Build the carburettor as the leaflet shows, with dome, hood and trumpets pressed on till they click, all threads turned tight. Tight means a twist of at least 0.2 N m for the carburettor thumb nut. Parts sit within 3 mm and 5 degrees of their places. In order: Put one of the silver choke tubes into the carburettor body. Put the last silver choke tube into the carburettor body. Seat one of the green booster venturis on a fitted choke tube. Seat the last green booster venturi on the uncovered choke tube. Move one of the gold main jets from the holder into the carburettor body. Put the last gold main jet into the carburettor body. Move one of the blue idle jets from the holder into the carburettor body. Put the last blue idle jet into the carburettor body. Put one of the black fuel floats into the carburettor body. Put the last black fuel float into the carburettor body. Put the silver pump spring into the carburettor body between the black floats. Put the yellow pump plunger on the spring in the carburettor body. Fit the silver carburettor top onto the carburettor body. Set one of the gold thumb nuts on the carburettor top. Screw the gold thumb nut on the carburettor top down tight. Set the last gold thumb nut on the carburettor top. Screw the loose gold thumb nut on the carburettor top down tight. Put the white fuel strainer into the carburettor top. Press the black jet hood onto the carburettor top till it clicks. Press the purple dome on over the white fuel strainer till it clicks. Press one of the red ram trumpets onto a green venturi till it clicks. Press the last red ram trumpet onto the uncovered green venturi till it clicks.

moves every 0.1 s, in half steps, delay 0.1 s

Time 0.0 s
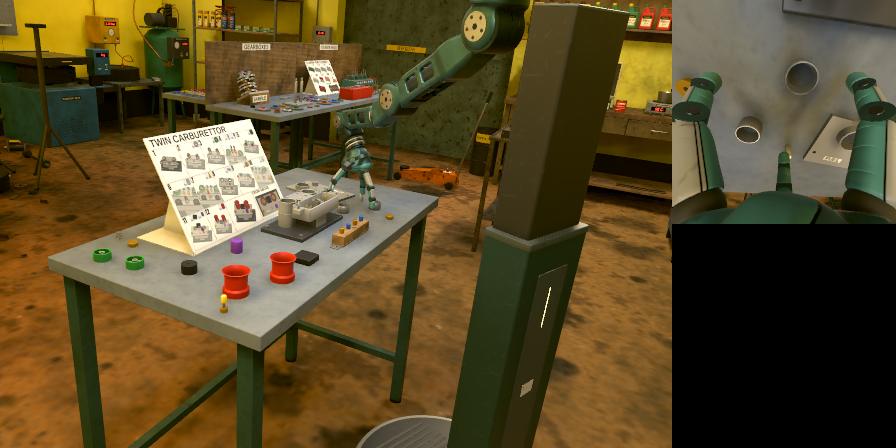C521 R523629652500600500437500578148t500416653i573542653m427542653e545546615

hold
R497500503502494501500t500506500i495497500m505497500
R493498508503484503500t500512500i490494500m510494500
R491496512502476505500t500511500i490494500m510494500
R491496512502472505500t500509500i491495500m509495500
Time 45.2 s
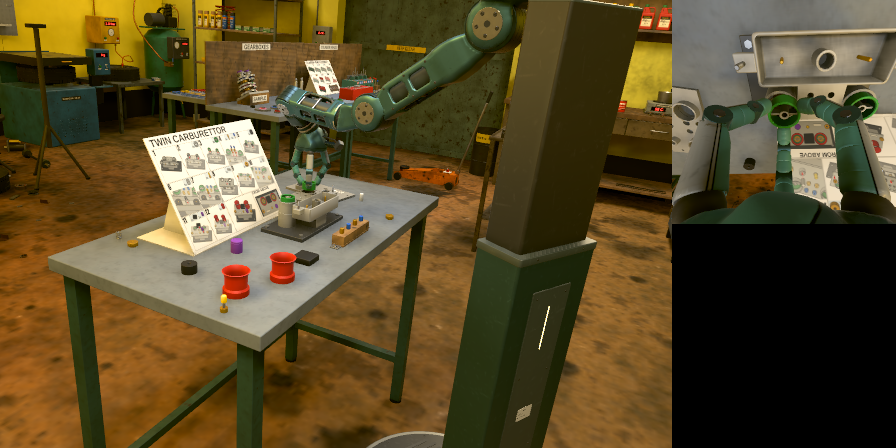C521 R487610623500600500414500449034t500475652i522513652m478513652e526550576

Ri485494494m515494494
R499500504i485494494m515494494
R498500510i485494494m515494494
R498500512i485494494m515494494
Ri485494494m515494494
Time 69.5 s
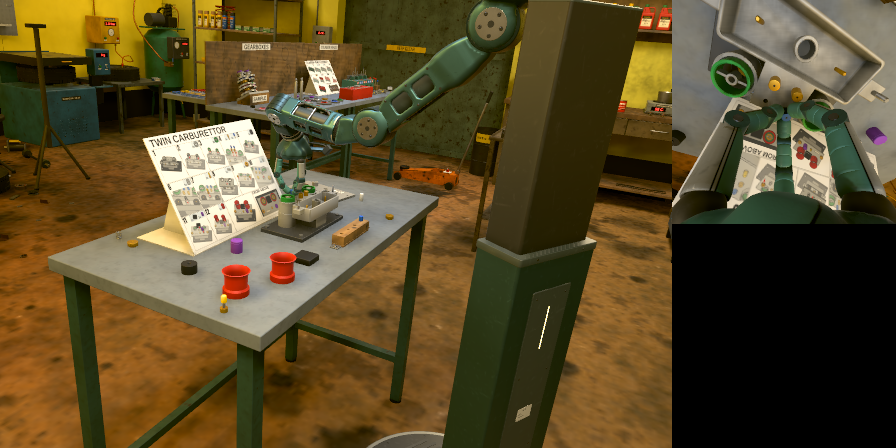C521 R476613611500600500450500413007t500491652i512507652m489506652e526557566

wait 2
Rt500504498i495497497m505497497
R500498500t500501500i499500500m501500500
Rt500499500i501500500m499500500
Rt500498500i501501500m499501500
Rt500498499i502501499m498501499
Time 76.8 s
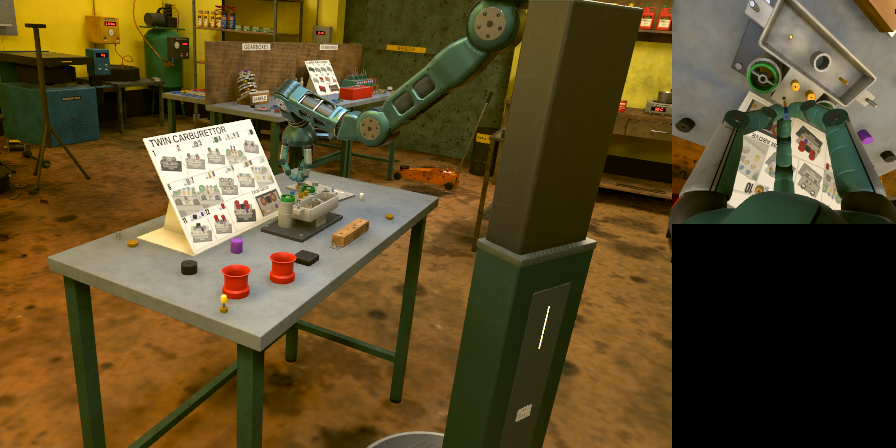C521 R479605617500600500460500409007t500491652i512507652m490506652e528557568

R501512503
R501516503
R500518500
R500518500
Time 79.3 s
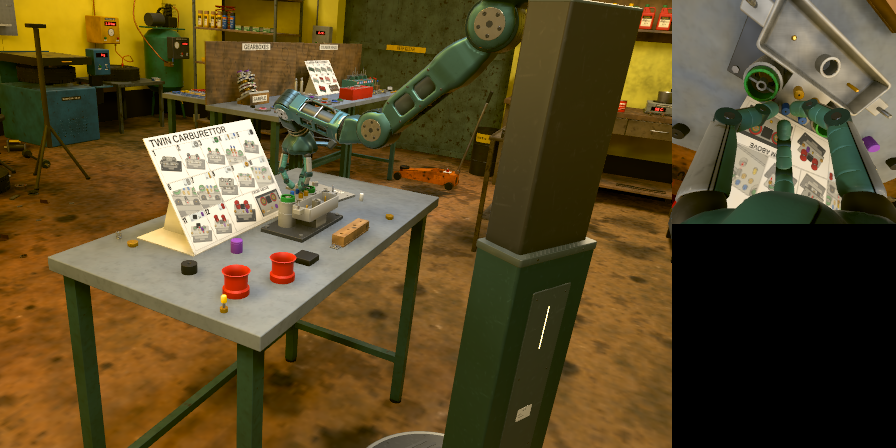C521 R479610617500600500460500408017t500483652i515508652m486508652e529558568

hold
R500498500
hold
R501496498500498500500t500496500i503502500m497502500
R507476488500488500500t500491500i508504500m492505500
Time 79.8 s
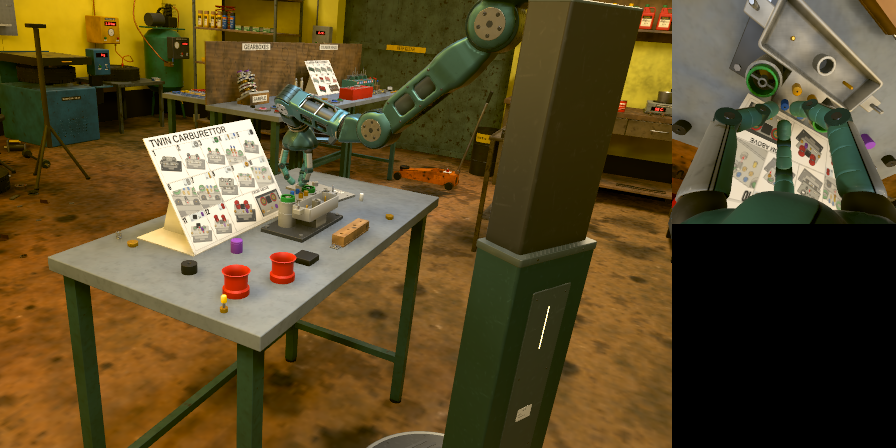C521 R479608617500600500461500408017t500483652i515509652m485508652e529558568

R511454474500478500500t500486500i512507500m488507500
R516444468500472500500t500484500i515508500m485508500
R517444464500468500500t500487500i512507500m488507500
R517446464500466500500t500493500
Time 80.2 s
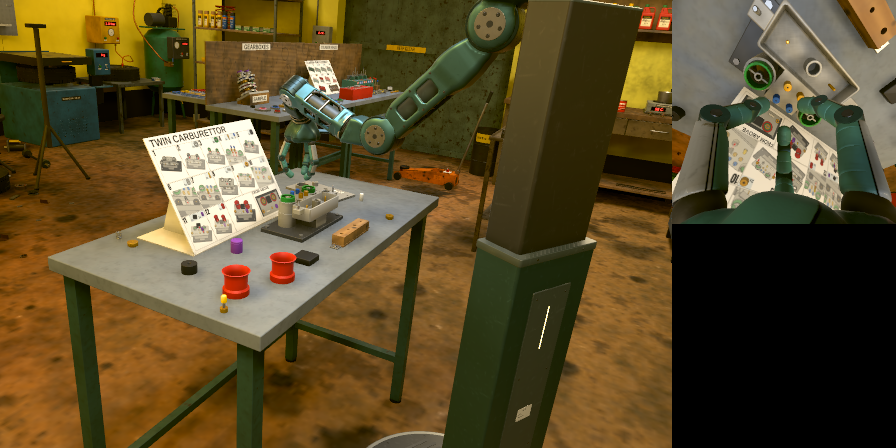C521 R481600613500600501473501404043t500469652i526515652m474515652e532562565

R516450468498468499500
R514458473498474499500
R509470480498482499500
R506484489500490500500
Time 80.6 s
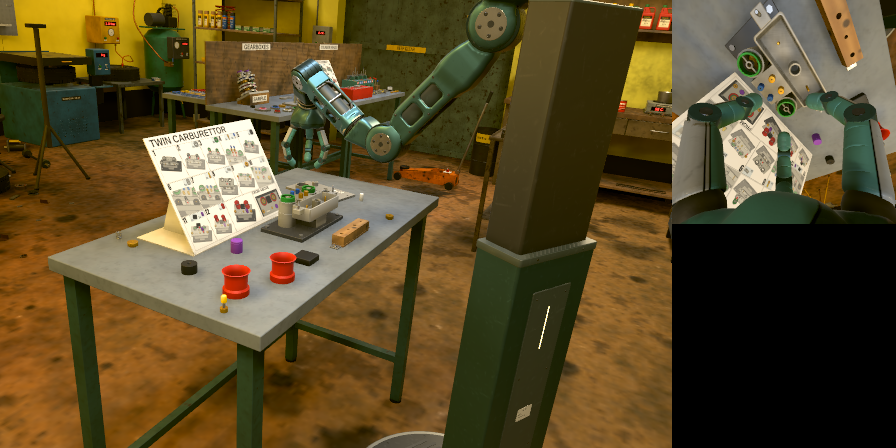C521 R485589606500600500495500400059t500462652i533519652m467519652e535565562

R501494496
hold
hold
B501500500
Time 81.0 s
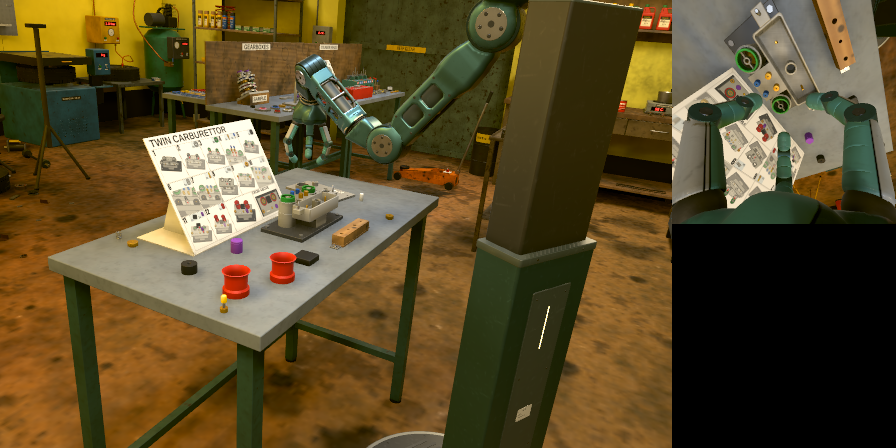C521 R485587605500600500500500400059t500462652i533519652m467519652e535565561

B506500498
B517500494
B530500488
B543499478
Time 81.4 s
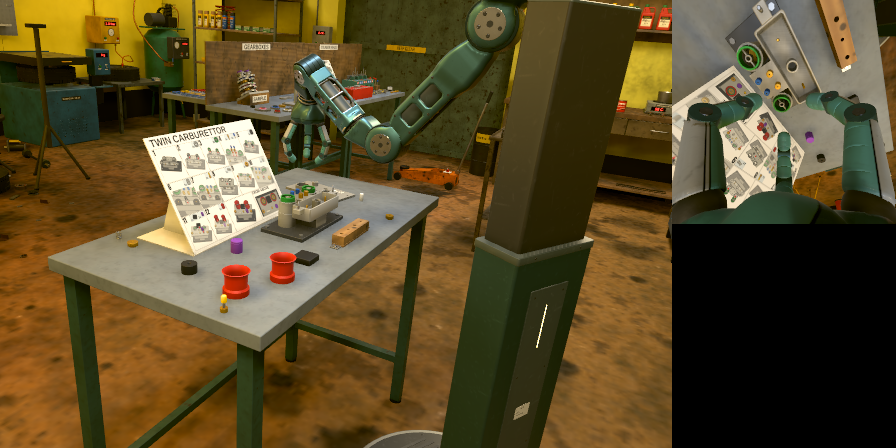C521 R484587605500600501501501400059t500462652i533519652m467519652e533565563

R496506511 B553498472
B560497471
B564497472
B566496473
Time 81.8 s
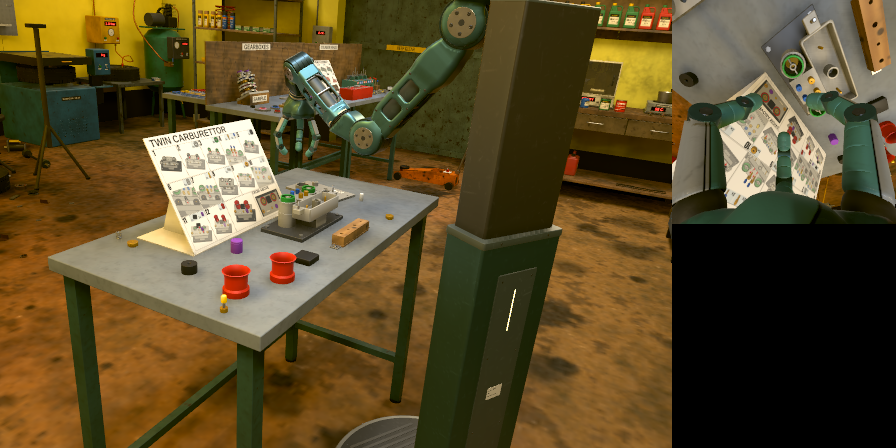C521 R476587629500600500496500400060t500462652i533519652m467519652e524565583

B566496475
B562496478
B555497483
B547497487
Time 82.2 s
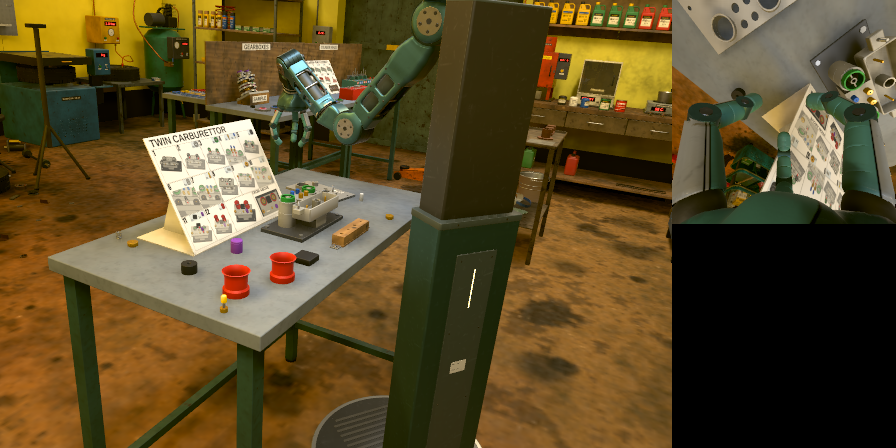C521 R470587660500600500489500401060t500462652i533519652m467519652e514565611

B536497491
R503496492 B524498495
hold
hold
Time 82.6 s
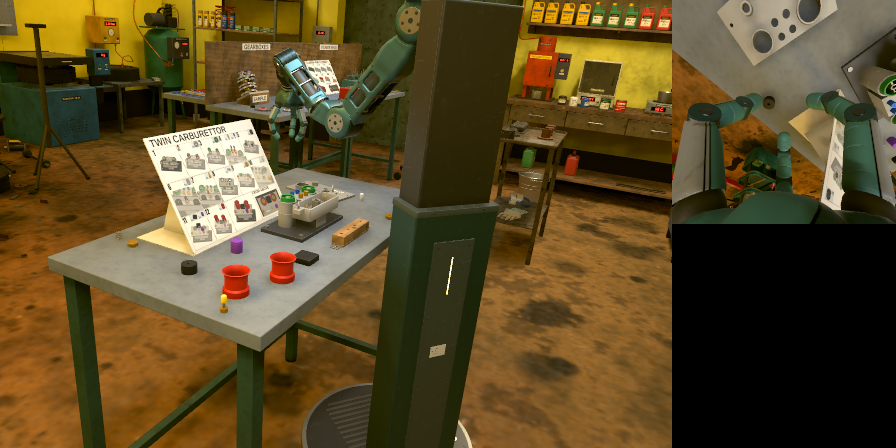C521 R466588679500600500486500401060t500462652i533519652m467519652e509565628

hold
hold
hold
hold
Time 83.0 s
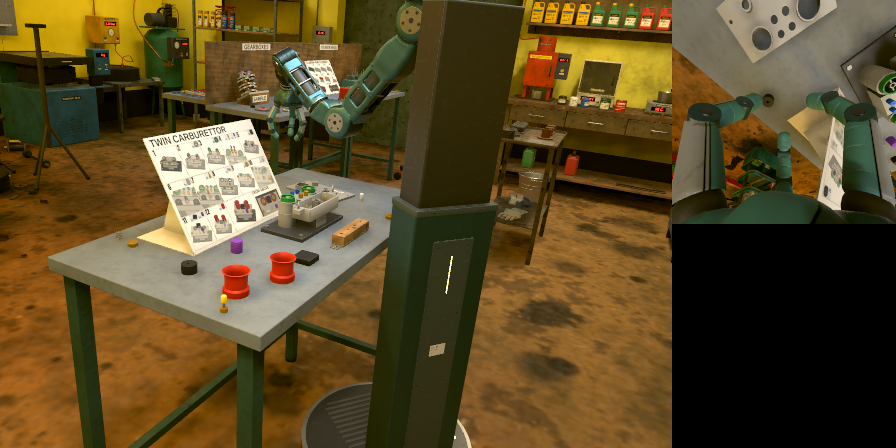C521 R466587676500600501486500401060t500462652i533519652m467519652e509565627

hold
R500500500
hold
hold
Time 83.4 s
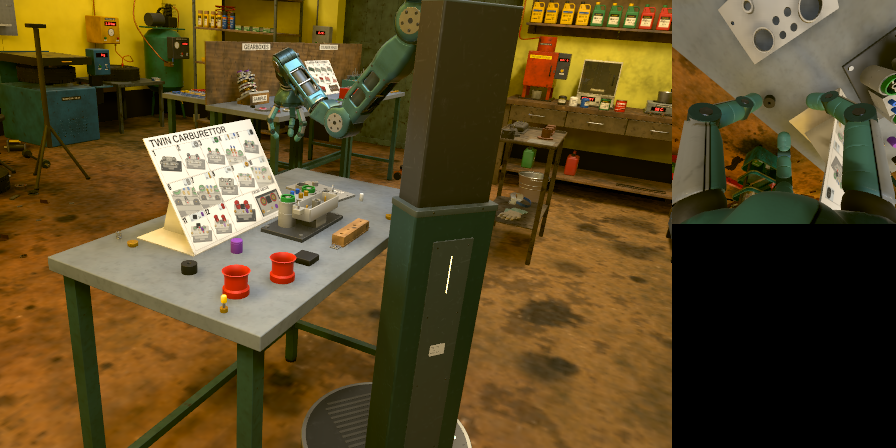C521 R466588678500600500486500401060t500462652i533519652m467519652e509565627

hold
R488516504500490500500 B500500500
R477534504500478500500
R469548504500470500500
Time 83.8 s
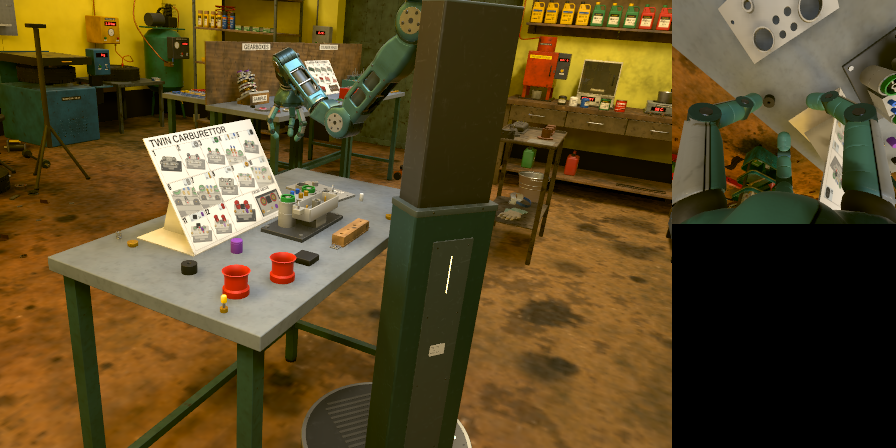C521 R465589678500600500491500400060t500462652i533519652m467519652e509566627

R464552504500466500500
R461554507500464500500
R461556507500462500500
R461556507501462503500
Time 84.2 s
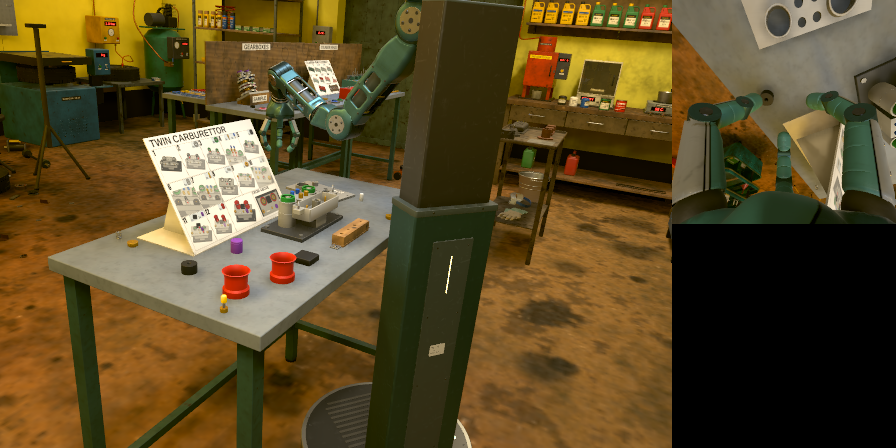C521 R458599679501600500512500401060t500462652i533519652m467519652e510566626

R461556507501462503500
R461556507501462503500
R461556507499464502500
R461560507499464502500
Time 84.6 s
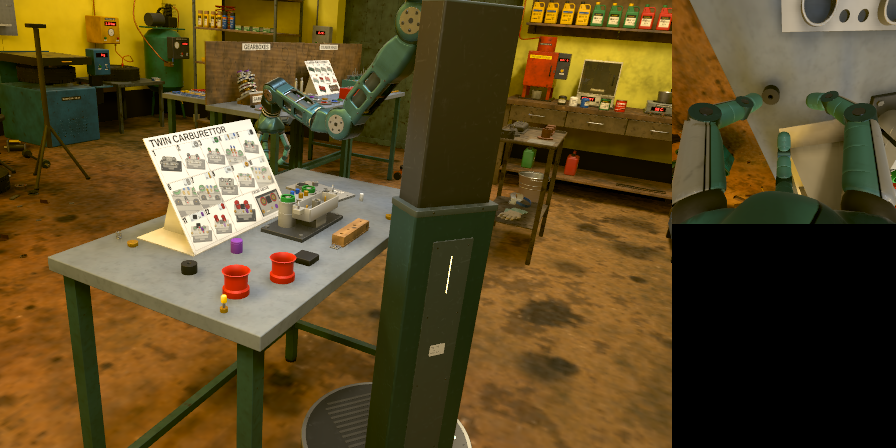C521 R449612680500600500542500409060t500462652i533519652m467519652e509565627

R466562507502468501500
R479556505502480501500
R490544503501490503500
R497524501
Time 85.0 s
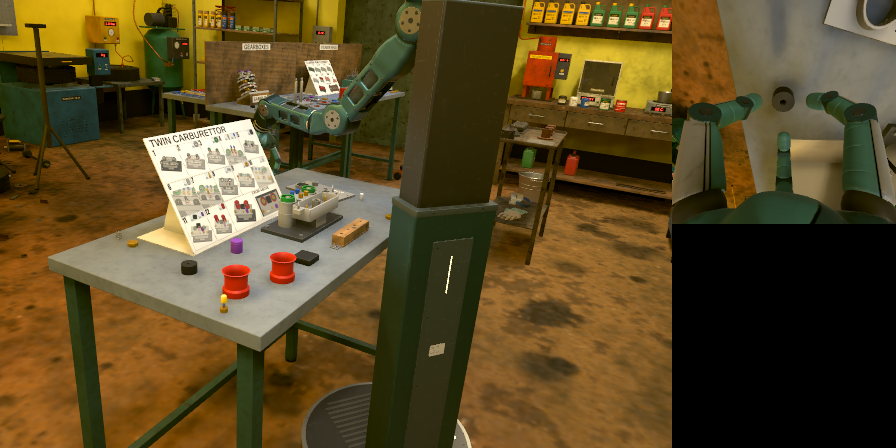C521 R443625681501600500558500419060t500462652i533519652m467519652e507563629

R500508500
R500500500500500500500
R500500500
hold
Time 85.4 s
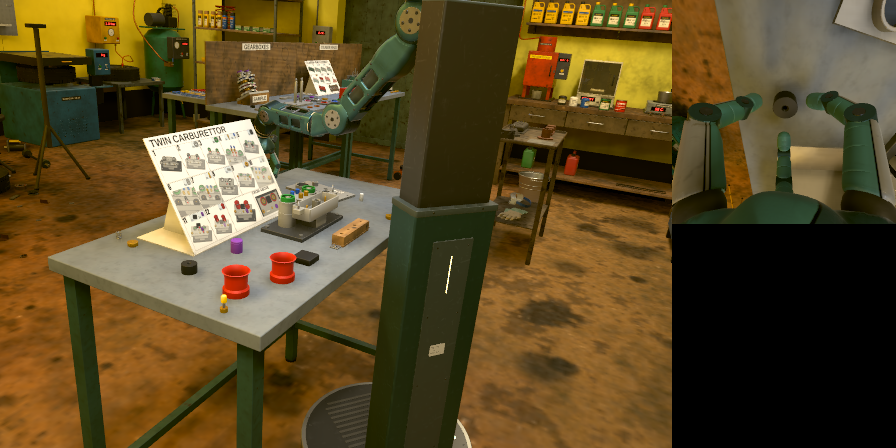C521 R443627681500600500559500419060t500462652i533519652m467519652e507563629

R501502498t500502500i498499500m502499500
R499512496t500505500i496498500m504498500
R498524493
R499530496t500504500i496498500m504498500
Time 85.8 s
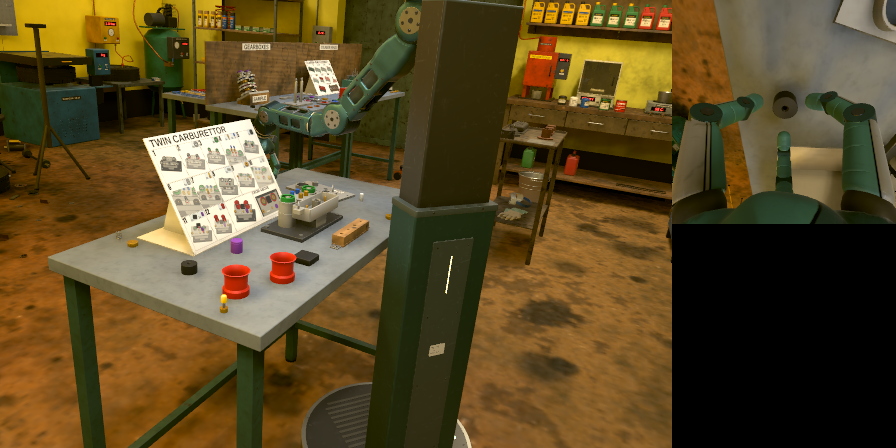C521 R443628681500600500559500419056t500464652i532518652m468518652e507563629

R501528498t500504500i496498500m504498500
R500516500t500504500i496498500m504498500
Rt500504500i496498500m504498500
R500500500t500504500i496498500m504498500
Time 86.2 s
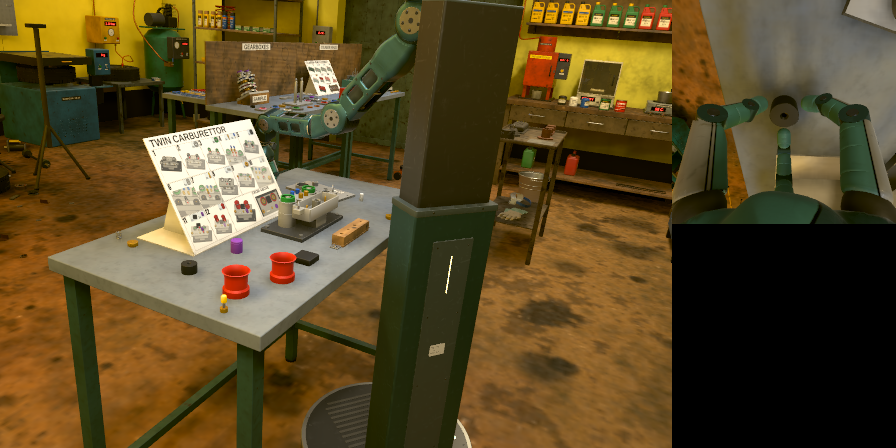C521 R442633680500600500559500419044t500471652i526515652m474515652e506563629

Rt500504500i496498500m504498500
Rt500504500i496498500m504498500
Rt500504500i496498500m504498500
R500498500t500504500i496498500m504498500
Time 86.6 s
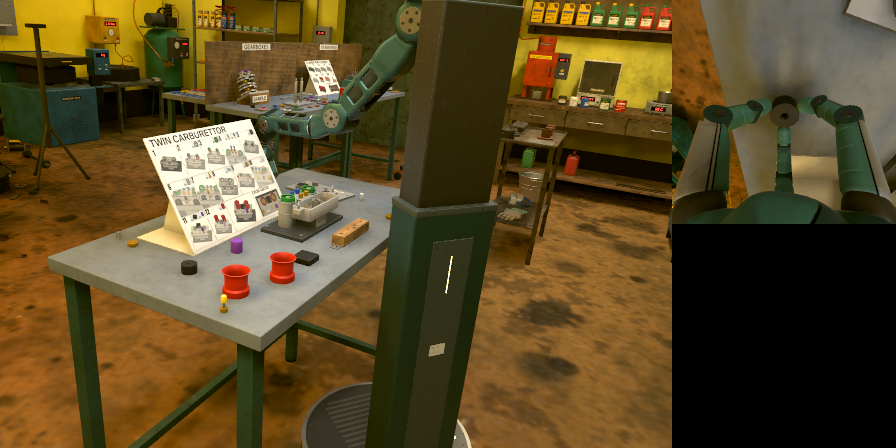C521 R443633680500600500559500419034t500475652i522513652m478513652e506563629

R500482500t500501500i499499500m501499500
R502466501t500504498i494497497m505497497
R504450501t500507496i490494495m510494495
R508438501500502500500t500508496i489494495m511494495
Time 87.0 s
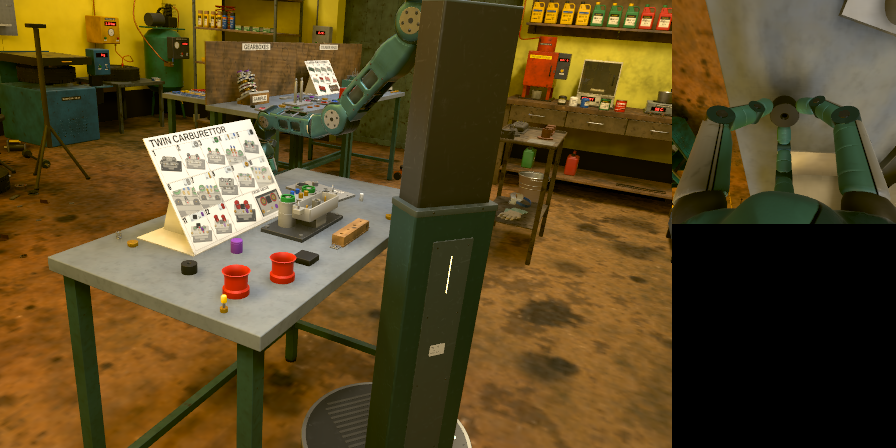C521 R442630680500600500559500419032t500476653i521512653m479512652e507563628

R517424500500504500500
R526416499500506500500
R530414498498508499500
R530420498499508497500
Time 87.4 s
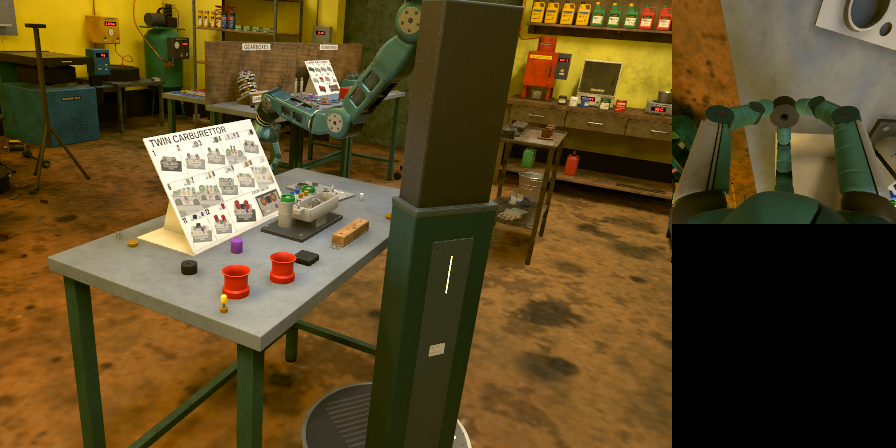C521 R447612680499600501556501417030t500477652i521512652m479512652e510566627

R525436501499506497500
R516456502
R508478501500502500500
hold
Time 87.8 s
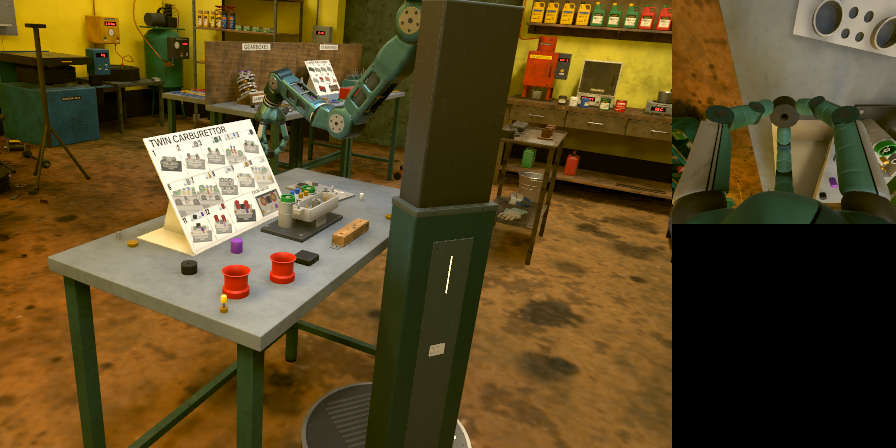C521 R451600680500600500553500415030t500477652i521512652m479512652e510566628

hold
hold
hold
B495500494
B487500483
